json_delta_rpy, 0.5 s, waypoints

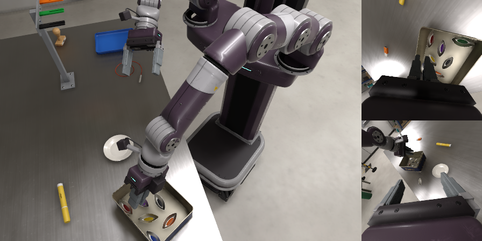R 421 -143 223, 74 46 -50, 35 -89 -29, 94. L 689 82 102, 49 -5 -87, -86 8 -50, 12. Camera 796 321 782, -45 -37 -81, -63 78 -1

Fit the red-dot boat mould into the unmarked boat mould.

{"right": {"position": {"x": 0.2, "y": -0.4, "z": -0.2}, "rotation": {"roll": 0.0, "pitch": -0.1, "yaw": 0.0}}, "left": {"position": {"x": 0.3, "y": -39.3, "z": -62.8}, "rotation": {"roll": 0.6, "pitch": 7.1, "yaw": 0.1}}}
